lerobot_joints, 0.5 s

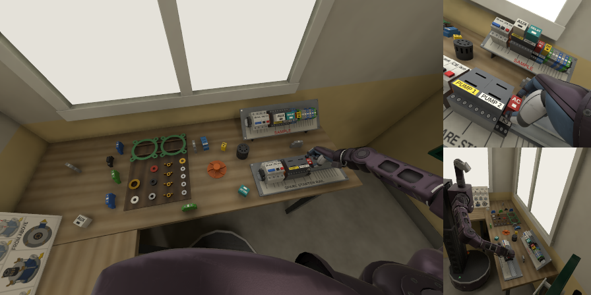R joints 55 68 -90 77 129 -25 -34, 478 -335 73, -8 32 -94, 97 25 0, 13, tips 14 19 104, 13 53 105, 6 38 53, -9 36 47, -19 35 43. Torso joints 716. Base. Camera 119 4 665, 56 5 -83, 8 -100 0
{"j1.pos": 55.1, "j2.pos": 68.1, "j3.pos": -89.6, "j4.pos": 77.0, "j5.pos": 129.2, "j6.pos": -25.2, "j7.pos": -33.9, "grip.pos": 17, "thumb_x.pos": 14.0, "thumb_y.pos": 19.3, "thumb_z.pos": 104.0, "index_x.pos": 12.8, "index_y.pos": 52.8, "index_z.pos": 105.1, "middle_x.pos": 5.6, "middle_y.pos": 37.9, "middle_z.pos": 53.0, "ring_x.pos": -8.8, "ring_y.pos": 35.6, "ring_z.pos": 47.5, "little_x.pos": -18.6, "little_y.pos": 35.1, "little_z.pos": 43.0, "t1.pos": 716.0, "forward.pos": 0.0, "left.pos": 0.0, "turn_left.pos": 0.0}

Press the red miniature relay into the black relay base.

{"j1.pos": 52.0, "j2.pos": 66.1, "j3.pos": -87.8, "j4.pos": 74.0, "j5.pos": 131.3, "j6.pos": -25.1, "j7.pos": -37.4, "grip.pos": 0, "thumb_x.pos": 16.0, "thumb_y.pos": 54.1, "thumb_z.pos": 90.0, "index_x.pos": 19.9, "index_y.pos": 20.6, "index_z.pos": 88.0, "middle_x.pos": 5.6, "middle_y.pos": 37.8, "middle_z.pos": 53.1, "ring_x.pos": -8.8, "ring_y.pos": 36.2, "ring_z.pos": 48.0, "little_x.pos": -18.4, "little_y.pos": 34.6, "little_z.pos": 43.0, "t1.pos": 715.2, "forward.pos": 0.0, "left.pos": 0.0, "turn_left.pos": 0.0}
